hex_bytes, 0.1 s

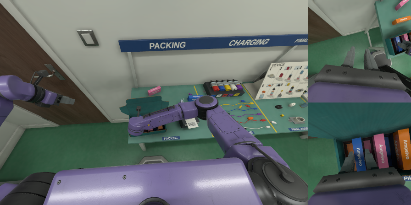R -100 667 276, -7 88 47, 99 0 15, 33. L -441 439 299, 15 91 40, 93 0 -36, 30. Base. Camera 742, 0 84 55, 100 0 0

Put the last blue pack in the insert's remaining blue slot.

82591F7C47D4801857721800800800800800800AEC800800800
